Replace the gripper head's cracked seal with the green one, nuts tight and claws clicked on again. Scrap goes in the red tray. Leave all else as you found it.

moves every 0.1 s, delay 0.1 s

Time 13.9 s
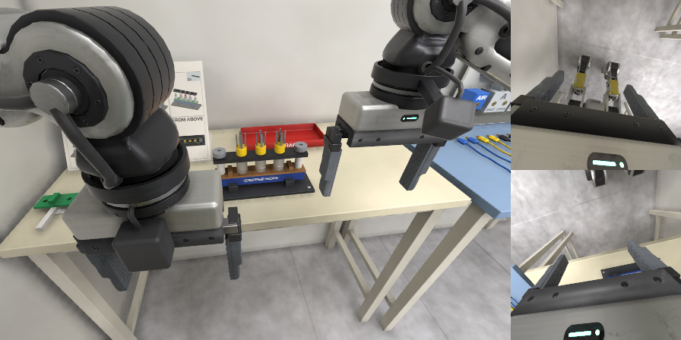C537 R540555312500600500401500489110e603531295 L480564284500600500599500511110e408507282 E494537

hold
B500500496
B500500485
B500500471
R501500500 L501500500 B500500456
B500500444
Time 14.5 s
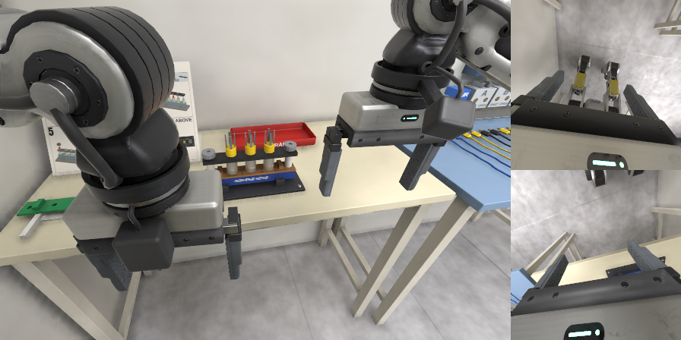C537 R540555311500600500401500489110e601531297 L480564284500600500599500511110e406507280 E494537

R501500499 L501500500 B500500435
B500500429
R501500500 B500500426
B500500427
B500500431
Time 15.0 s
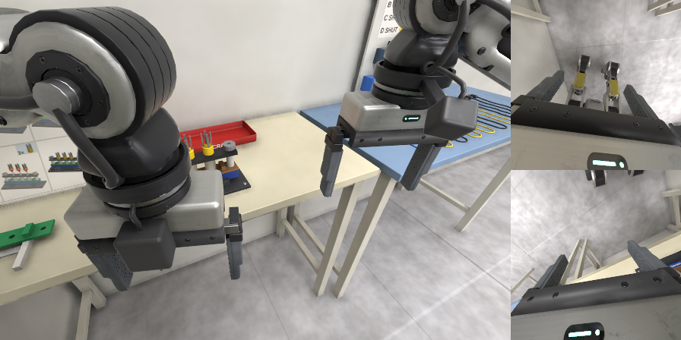C537 R540555311500600500401500489110e603531294 L480564284500600500599500511110e408507283 E494537

B500500437
B500500446
B500500458
R499500500 B500500472
B500500487
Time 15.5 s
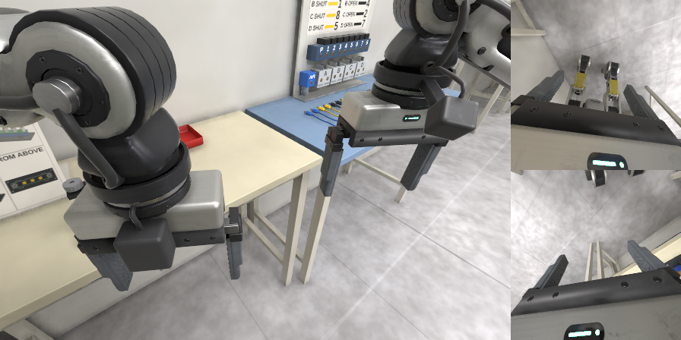C537 R540555311500600500401500489110e602531295 L480564284500600500599500511110e408507282 E494537

R498500500 L499500500 B505500497
B514500501
B527500501
B539500500
B549500500
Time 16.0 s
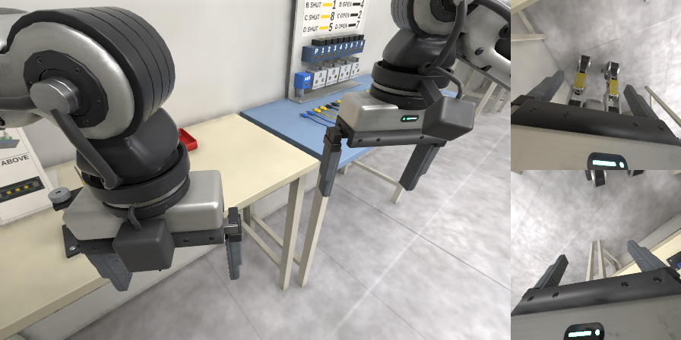C537 R540555311500600500401500489110e603531292 L480564284500600500599500511110e408507280 E494537

B556500500
B561500500
B565500500
B566500500
B565500500
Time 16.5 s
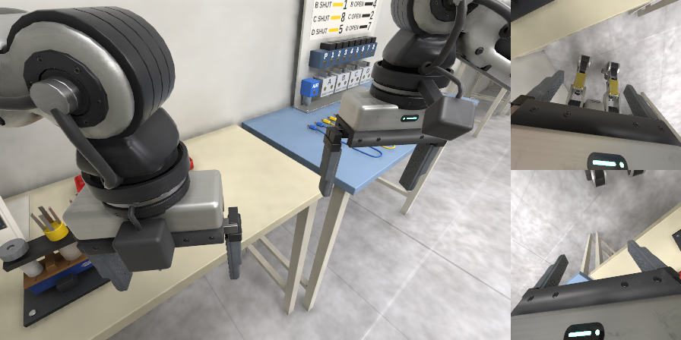C537 R540555311500600500401500489110e603531295 L480564284500600500599500511110e408507282 E494537

B560500500
B554500500
B546500500
B536500500
B525500500
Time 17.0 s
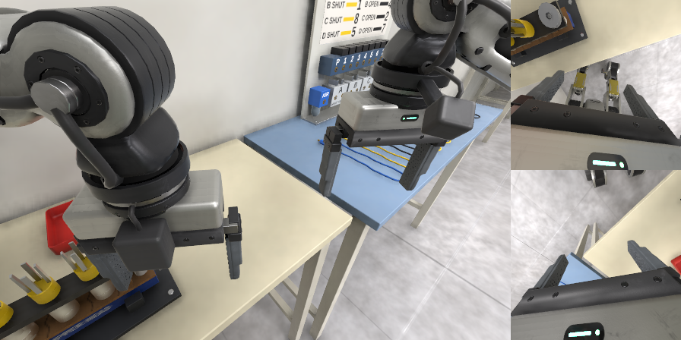C537 R540555311500600500401500489110e603531294 L480564284500600500599500511110e408507282 E494537

B513500500
B503500504
B499500513
B499500525
R499500501 B500500537
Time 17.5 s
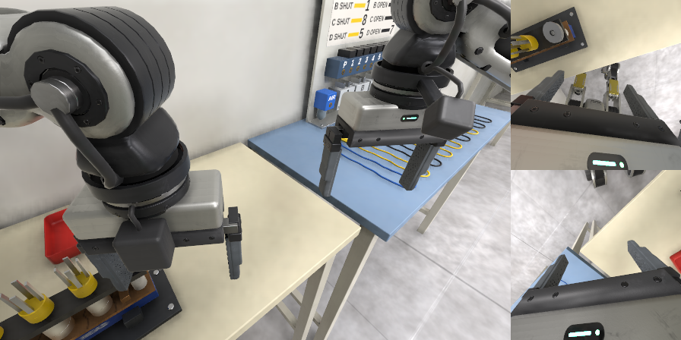C537 R540555311500600500401500489110e602531295 L480564284500600500599500511110e408507283 E494537

L499500500 B501500548
B501500558
L499500500 B500500566
B500500572
R499500500 B500500576
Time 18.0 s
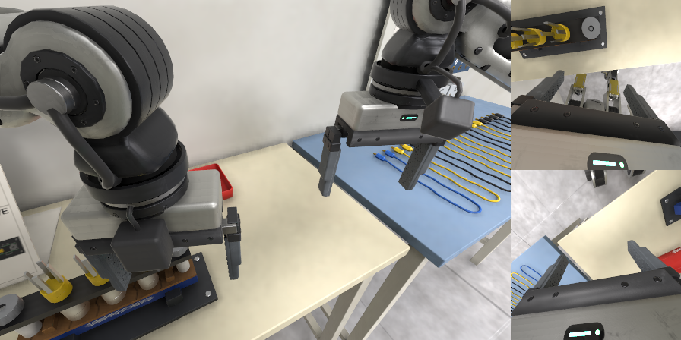C537 R540555312500600500401500489110e602531295 L480564284500600500599500511110e407507282 E494537

B500500578
B500500578
B500500576
B500500571
B500500564
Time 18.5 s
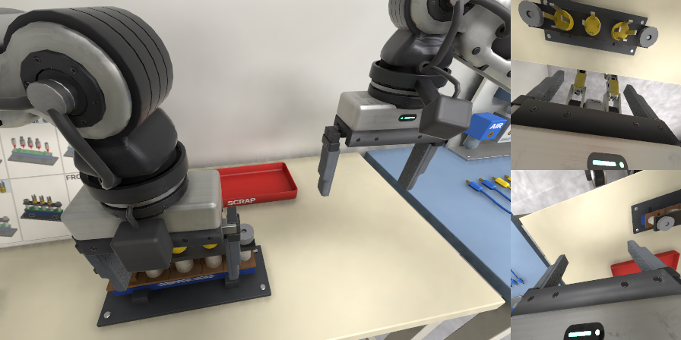C537 R540555312500600500401500489110e604531292 L480564284500600500599500511110e409507285 E494537

B500500556
R501500500 B500500547
B500500536
B500500523
R501500499 L501500500 B500500511
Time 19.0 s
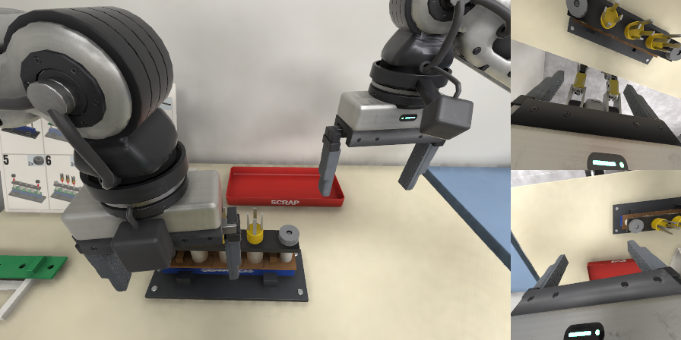C537 R540555312500600500401500489110e603531294 L480564284500600500599500511110e408507283 E494537

hold
R501500500
hold
hold
hold
E507512
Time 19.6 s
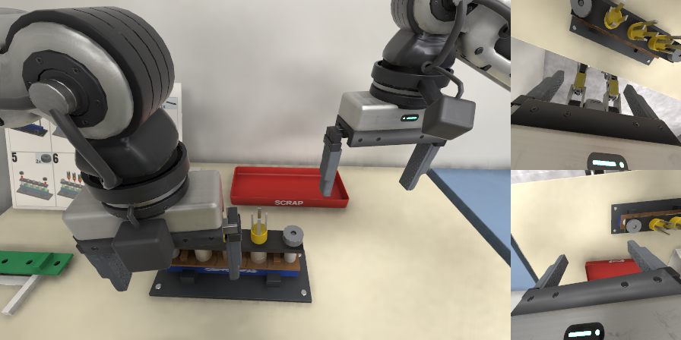C537 R540555312500600500401500489110e603531295 L480564284500600500599500511110e408507283 E494537

E518532
E527550
E527550
hold
hold
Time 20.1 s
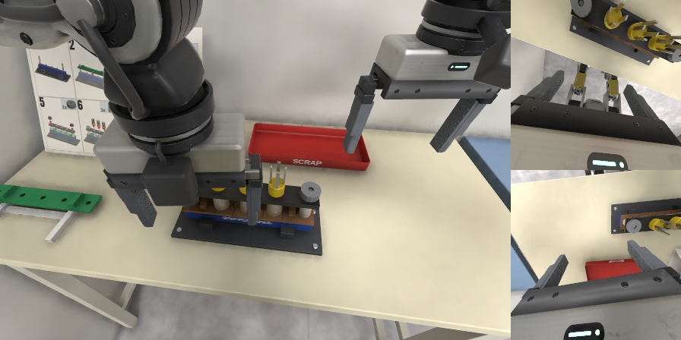C548 R549550309500600500400500500110e609527285 L486560288500600500600500500110e414503294 E500548

hold
hold
hold
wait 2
R490501500500514500460e497488502 L490496508500489500460
R479503500500529500460e493474504 L479493517500477500460
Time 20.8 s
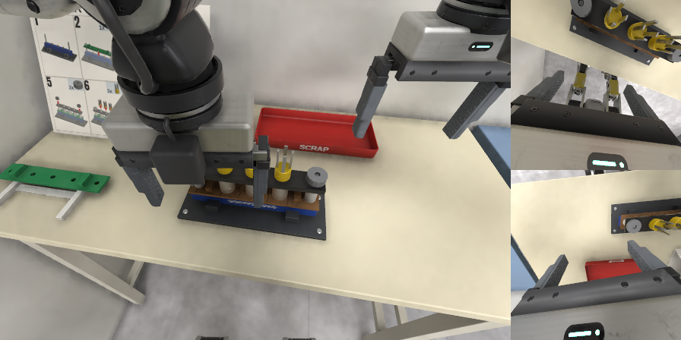C549 R547551309500600500401500515089e609525285 L484558291500600500600500510086e413502295 E501549

R467504501500542500460e486463507 L467492526500466500460
R460505502500551500474e478465512 L460493533500458500477
R456506502500557500500e470475518 L455495538500452500500
R453506501500558501500e466483520 L452498539500449500500
R455506501501556501500 L454499537500451500500
